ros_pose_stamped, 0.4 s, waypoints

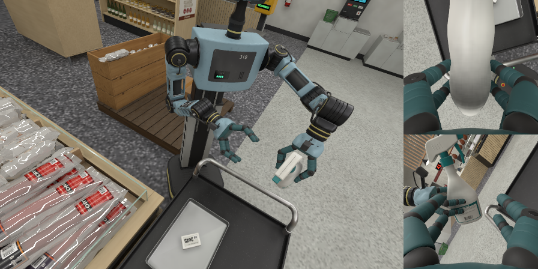R 495 -64 360, 88 47 -10, 19 -53 -83, 77, tips 19 -46 131, 19 47 131, -19 45 131, -19 -46 131. L 590 62 346, 23 -31 -92, -87 -48 -5, 48, tips 19 32 130, 19 -33 131, -19 -33 131, -19 32 131. Camera 855 -382 815, -67 28 -69, 24 96 16
right_pose: {position: {x: 0.4947, y: -0.0640, z: 0.3603}, orientation: {x: -0.720, y: 0.180, z: -0.495, w: 0.452}}
right_gripper: {position: 0.0766}
right_thumb: {thumb_x: 0.0185, thumb_y: -0.0462, thumb_z: 0.1309}
right_index: {index_x: 0.0186, index_y: 0.0466, index_z: 0.1311}
right_middle: {middle_x: -0.0186, middle_y: 0.0454, middle_z: 0.1309}
right_ring: {ring_x: -0.0186, ring_y: -0.0464, ring_z: 0.1310}
left_pose: {position: {x: 0.5900, y: 0.0618, z: 0.3462}, orientation: {x: 0.842, y: -0.501, z: 0.182, w: 0.078}}
left_gripper: {position: 0.0484}
left_thumb: {thumb_x: 0.0186, thumb_y: 0.0321, thumb_z: 0.1304}
left_index: {index_x: 0.0186, index_y: -0.0325, index_z: 0.1310}
left_middle: {middle_x: -0.0186, middle_y: -0.0329, middle_z: 0.1311}
left_ring: {ring_x: -0.0186, ring_y: 0.0321, ring_z: 0.1309}

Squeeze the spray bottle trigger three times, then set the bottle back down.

right_pose: {position: {x: 0.4941, y: -0.0641, z: 0.3605}, orientation: {x: -0.720, y: 0.179, z: -0.495, w: 0.452}}
right_gripper: {position: 0.0763}
right_thumb: {thumb_x: 0.0185, thumb_y: -0.0462, thumb_z: 0.1308}
right_index: {index_x: 0.0186, index_y: 0.0471, index_z: 0.1311}
right_middle: {middle_x: -0.0186, middle_y: 0.0445, middle_z: 0.1308}
right_ring: {ring_x: -0.0186, ring_y: -0.0460, ring_z: 0.1310}
left_pose: {position: {x: 0.6386, y: 0.0530, z: 0.3380}, orientation: {x: 0.846, y: -0.407, z: 0.323, w: 0.121}}
left_gripper: {position: 0.0335}
left_thumb: {thumb_x: 0.0186, thumb_y: 0.0045, thumb_z: 0.1217}
left_index: {index_x: 0.0186, index_y: 0.0084, index_z: 0.1141}
left_middle: {middle_x: -0.0186, middle_y: 0.0100, middle_z: 0.1121}
left_ring: {ring_x: -0.0186, ring_y: -0.0078, ring_z: 0.1142}
